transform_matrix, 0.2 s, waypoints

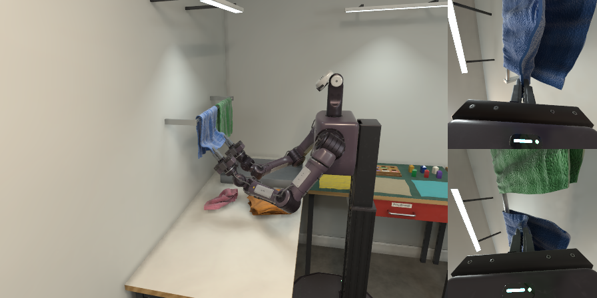R 642 -109 1202, 65 -1 76, 76 0 -65, 3. L 642 119 1198, 65 1 76, 76 0 -65, 3. Base. Camera 160 1634 1713, 26 -92 -31, -97 -26 -4
right matrix: -0.007 0.762 0.647 0.642 -1.000 -0.004 -0.006 -0.109 -0.002 -0.647 0.762 1.202; gripper: 0.003
left matrix: 0.004 0.761 0.648 0.642 -1.000 0.001 0.005 0.119 0.004 -0.648 0.761 1.198; gripper: 0.003
base: 0.000 0.000 0.000

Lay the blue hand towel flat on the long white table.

right matrix: -0.007 0.683 0.730 0.625 -1.000 -0.004 -0.006 -0.110 -0.001 -0.730 0.683 1.233; gripper: 0.000
left matrix: 0.004 0.682 0.731 0.624 -1.000 0.001 0.005 0.118 0.003 -0.731 0.682 1.232; gripper: 0.000
